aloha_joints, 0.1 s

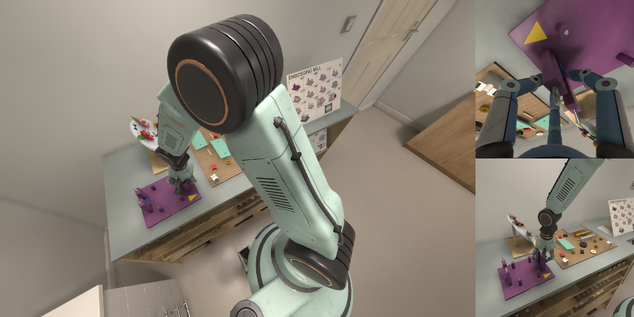R joints -28 28 116 -12 21 5, 427 226 70, 18 6 -98, 82 55 19, 38, tips 0 -23 147, 31 17 147, -20 11 147. Torso joints 309. Base. Camera 33 176 691, 50 -27 -82, -47 -88 0
[-0.493, 0.491, 2.022, -0.202, 0.363, 0.084, 0.27, 0.000, -0.023, 0.147, 0.031, 0.017, 0.147, -0.020, 0.011, 0.147, 0.309, 0.000, 0.000, 0.000]

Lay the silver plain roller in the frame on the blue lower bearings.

[-0.490, 0.396, 2.006, -0.149, 0.474, 0.030, 0.27, 0.000, -0.023, 0.147, 0.031, 0.017, 0.147, -0.019, 0.011, 0.147, 0.309, 0.000, 0.000, 0.000]
